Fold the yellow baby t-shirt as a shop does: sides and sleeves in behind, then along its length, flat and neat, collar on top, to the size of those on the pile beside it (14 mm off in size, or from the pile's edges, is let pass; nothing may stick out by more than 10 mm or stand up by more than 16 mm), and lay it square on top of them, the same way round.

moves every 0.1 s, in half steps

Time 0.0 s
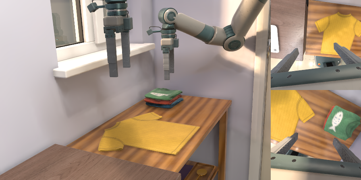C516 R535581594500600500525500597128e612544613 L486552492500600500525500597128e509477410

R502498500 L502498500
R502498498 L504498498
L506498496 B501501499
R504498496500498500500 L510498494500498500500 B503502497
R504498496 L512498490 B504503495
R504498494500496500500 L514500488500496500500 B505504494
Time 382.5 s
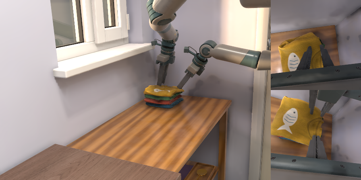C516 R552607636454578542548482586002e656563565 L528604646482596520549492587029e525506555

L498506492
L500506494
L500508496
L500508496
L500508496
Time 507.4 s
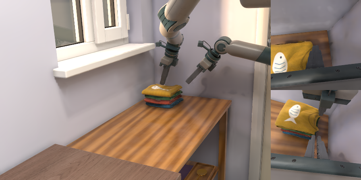C516 R563600633446573542548486586008e674561565 L531606656476592530548485586000e537513556

L502468494500500500510
L500462488500500500506
L500456484
L501452482500500500503
L499450478500500500507
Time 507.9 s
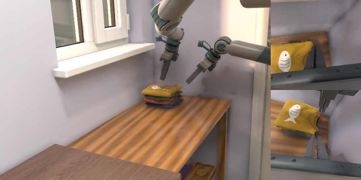C516 R563600633446573542548486586008e674561565 L531599654476592530548484586005e529512554

L497452470e453500475
L491454460502500498505
L487456448
L482458439504500496504
L480462433504500496500
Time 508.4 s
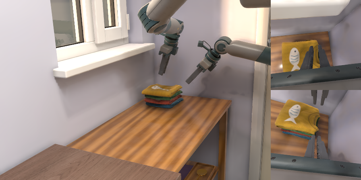C516 R563600633446573542548486586008e674561565 L530589646476592532548483586017e516512546

L480466433504500496503
L482472437504500498500
L485476448504500498500
L491486464
L495492482
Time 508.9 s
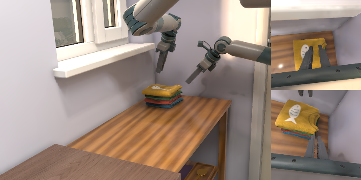C516 R563600633446573542548486586008e674561565 L526584635478591535548479585020e503513536

hold
hold
hold
hold
hold
L496496486
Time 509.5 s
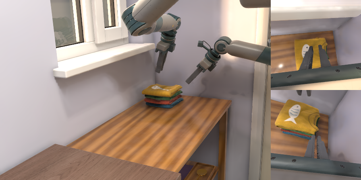C516 R563600633446573542548486586008e674561565 L526584634478591535548479585020e503513535

L493494474502500498503
L485492460
L479490449504500496503
L476490443504500494500
L474490437506500494503
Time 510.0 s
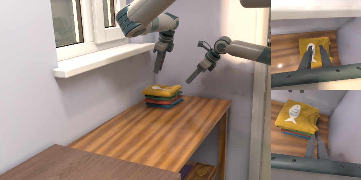C516 R563600633446573542548486586008e674561565 L523582628479591536548477585026e496513528

L472490433506500494500e454510427
L472490431506500494500e456510423
L472492431506502494500
L472496433506502494505
L472498435506502494500
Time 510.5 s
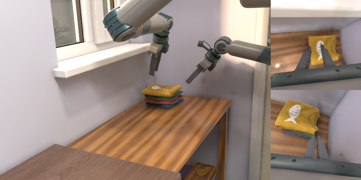C516 R562600633446573542548486586008e674561565 L517581614484590541547471583034e487515512

L474500439506500494503
L476500443506500494500
L477498447506500494500
L479498453506500496500
L483498460506500496503
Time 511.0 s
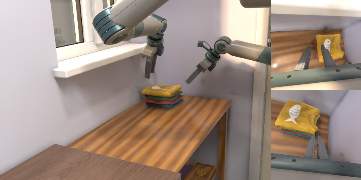C516 R562600633446573542548486586008e674561566 L512581602487588545546465582037e481515497

L487498468
L489498476504500498500
L492498484502500498500
hold
L500498496
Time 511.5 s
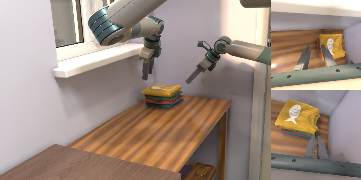C516 R562600633446573542548486586008e674561566 L509581597489588547545462581040e479515490

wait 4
L504498500
hold
hold
L502500500
hold
hold
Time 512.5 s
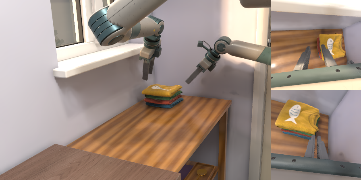C516 R562600633446573542548486586008e674561566 L510581598489588547545463581040e479515491

hold
R502496498 L506498508498500502497
R502494498 L509498520494500504495
R504492496 L513498534492500506500
R504492496500500500504 L515500542490500506496
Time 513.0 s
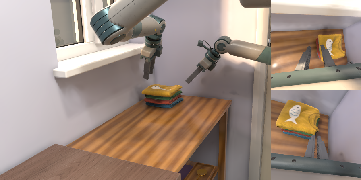C516 R562599633446573542548486586008e674561565 L511581600488589545546465582035e480515495

R506490494 L517504546488500506500
R504488494500500500503 L519506551486500508496
R504486492 L520506555486500510500
R504486490500500500504 L520510557484500510495
R504486488 L520514559484500510500
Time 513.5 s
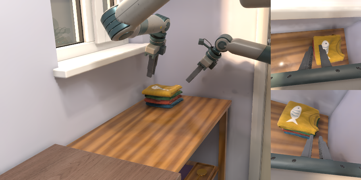C516 R563597632446573542548486586019e674561565 L514583611483592536547476585022e486514512

R504484486500500500504 L518518563482500511494
R504484484 L518528565480500511500
R505482482498500498506 L518536567480500513496
R505480480 L516546562480500511500
R505480478498500498506 L514548554484500512500
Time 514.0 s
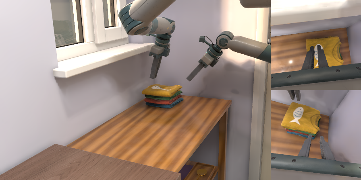C516 R564594629447574542548486586029e675561564 L517590625475594522549492587012e500512533

R505478472 L509546540488500508500
R503478466498500500507 L505540526494500506500
R501476462498500500500 L502538514496500504500
R499476458496500498505 L500534508
R497476458496500498500 L500530504
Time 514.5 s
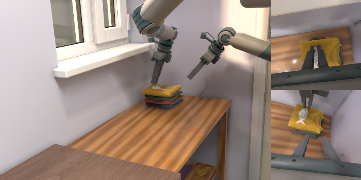C516 R565589622447575540548487587047e675561560 L519599631471595516549500587012e511513543

R497476458494500498504 L500526504
R497478460 L502522502
R497480462496502500503 L502516502
R497482464496502500500 L502512500
R497484466 L502508500
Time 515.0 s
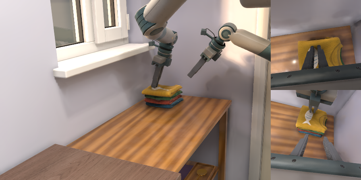C516 R564585614448576538549490587054e672562556 L519604632471595516549500587012e514514544

R497484470496500498500 L502506500
R497484472496500498504 L502504500
R497486474 L502504500
R497488474 L502502500
R497488476498500500500 L502502500
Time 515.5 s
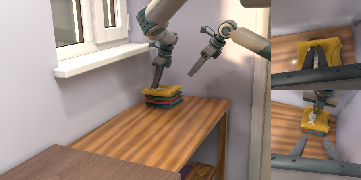C516 R563583609449578537549491587058e670563553 L519605633471594516549500587012e516515544

R497488478 L502500500
R497490480498500500500 L502500500
R497494482
R496494486498500500500 L502498500
R498494488 L502498500
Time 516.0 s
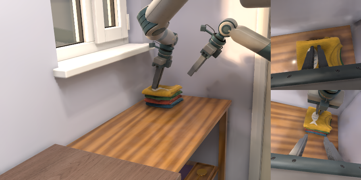C516 R563581606449578536549493587058e669563551 L519606633471594516549500587012e516515545

L502498500
R500496494
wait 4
L500498496
hold
hold
hold
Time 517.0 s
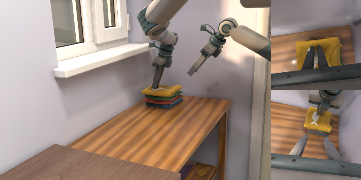C516 R563581605449578535549493587058e668563550 L519606633471594516549500587012e516515545

L500500498
L500502498
hold
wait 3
L500494498
L500490498
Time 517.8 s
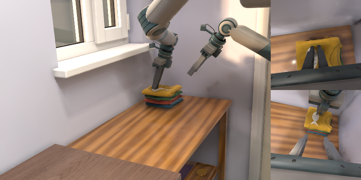C516 R563581605449578535549493587058e668563550 L519606633471594516549500587012e517515545

L500486498
L500482498e498500498
L500480498
L500478496
L500476496
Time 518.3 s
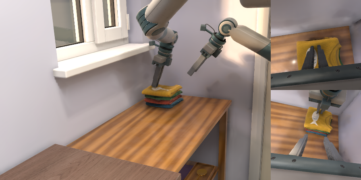C516 R563581605449578535549493587058e668563550 L519603634472594516549500587012e516515544

L500474496
L500472496500500500504
L500468492502500498500
L498466488504500498508
L499462482506500496500
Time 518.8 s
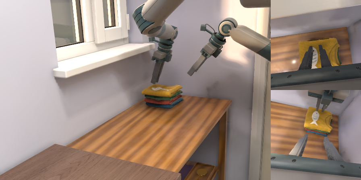C516 R563581605449578535549493587058e668563550 L519597633472594517549499587022e512513543

L497460478508500496507
L495460472510500494500
L493460466510500492509
L491458456514500490500
L488458444516500490509
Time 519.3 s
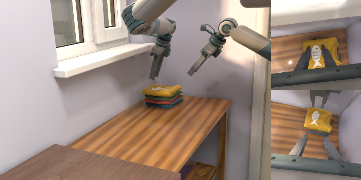C516 R563581605449578535549493587058e668563550 L518589627476594524549491587038e501512534

L484460432518500489500
L482464425518500489507e433512398
L482468425516500488500
L482474429516500490506
L484476434514500492500
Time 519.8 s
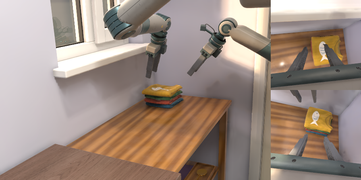C516 R562581605449578535549493587058e668563550 L515583614482592535548477585060e487513514

L484482438512500492504
L486484440512500494500
L486488444510500494504
L487490448510500494500
L487490452508500494500
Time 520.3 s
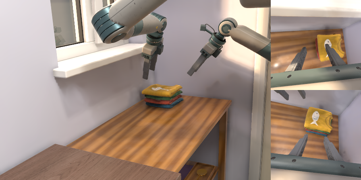C516 R562581605449578535549493587058e668563551 L511579601487589544546467582068e480514497

L489492458506500496500
L491494464504500496500
hold
L498498488502500500503
hold
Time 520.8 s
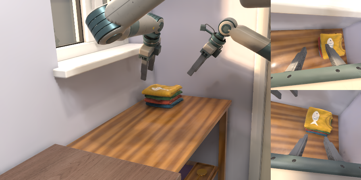C516 R562581605449578535549493587058e668563551 L509578595489588547545463581071e477513488

hold
L502498500500500500500
hold
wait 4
L504498500
hold
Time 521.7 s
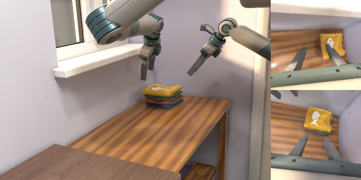C516 R562581605449578535549493587058e668563551 L509578595489588547545462581071e477513488

hold
hold
hold
hold
hold
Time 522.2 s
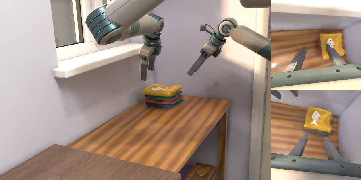C516 R562581605449578535549493587058e668563550 L509578595489588547545463581071e478513488

hold
hold
hold
hold
hold
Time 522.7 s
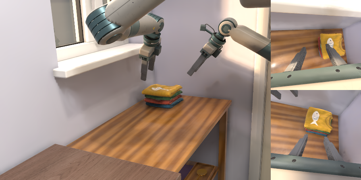C516 R562581605449578535549493587058e668563550 L509578595489588547545463581071e478513488

done
